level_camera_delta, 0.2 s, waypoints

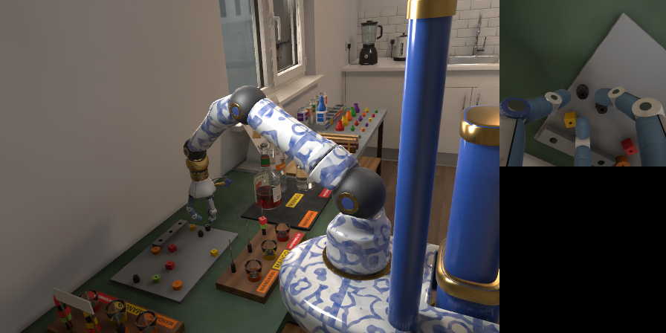R -211 639 1095, 0 100 1, -37 1 -93, 33, tips 0 -24 146, 21 12 147, -21 12 147. Base. Camera 707, -4 39 92, 100 9 0

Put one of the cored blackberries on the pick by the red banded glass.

R498516500500500500499t500500500i500500500m500500500 B500500500
